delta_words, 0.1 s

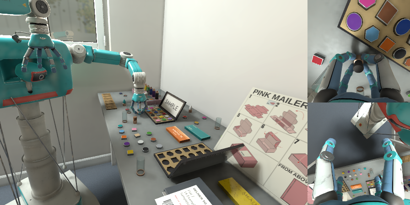R -430 95 651, 0 100 0, 63 0 78, 126, tips 0 -73 123, 72 0 123, 0 72 123, -72 0 123. L -76 384 915, 1 100 2, 99 -1 16, 23, tips 0 17 123, 18 0 123, 0 -19 123, -19 0 123. Base. Camera 402, 1 33 94, 100 -4 0

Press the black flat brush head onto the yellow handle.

R right 0 L right 0 close 7t500496500i495500500m500504500r504500500 B500500500
